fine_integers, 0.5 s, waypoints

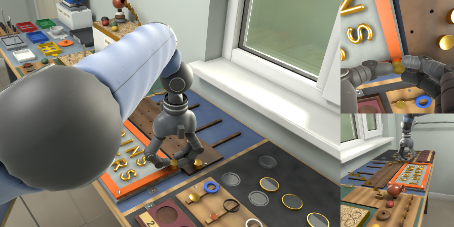R 656 -12 19, 0 0 -100, 96 27 0, 14, tips 0 -19 158, 15 16 160, -15 18 160. Base. Camera 596 -680 623, 6 83 -55, 100 -6 2
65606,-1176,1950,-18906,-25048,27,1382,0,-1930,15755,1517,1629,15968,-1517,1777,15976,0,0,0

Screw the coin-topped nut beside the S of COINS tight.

65733,-1301,1813,-14916,-27581,42,2159,0,-2326,15765,1517,2086,15983,-1517,2210,15981,2,8,-1
